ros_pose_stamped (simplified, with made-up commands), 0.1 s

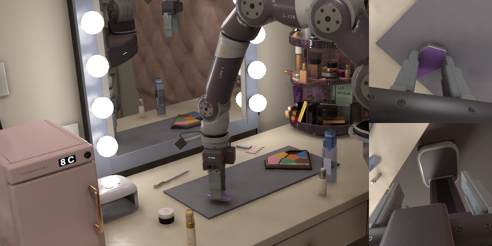R 349 38 285, 0 0 -100, 0 -100 0, 94. L 229 543 35, 0 0 -100, 99 -13 0, 38. Base. Camera -1017 428 640, 94 14 -32, 13 -99 -7
right_pose: {position: {x: 0.3486, y: 0.0377, z: 0.2851}, orientation: {x: 1.000, y: 0.000, z: -0.001, w: 0.001}}
right_gripper: {position: 0.0940}
left_pose: {position: {x: 0.2289, y: 0.5426, z: 0.0355}, orientation: {x: -0.751, y: -0.661, z: 0.000, w: 0.002}}
left_gripper: {position: 0.0375}
base: {forward: 0.0000, left: 0.0000, turn_left: 0.000}

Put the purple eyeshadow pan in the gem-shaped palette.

right_pose: {position: {x: 0.3484, y: 0.0375, z: 0.2852}, orientation: {x: 1.000, y: 0.000, z: 0.000, w: 0.001}}
left_pose: {position: {x: 0.2423, y: 0.5328, z: 0.0484}, orientation: {x: -0.736, y: -0.677, z: 0.000, w: 0.001}}
left_gripper: {position: 0.0344}
base: {forward: -0.0001, left: -0.0002, turn_left: 0.000}
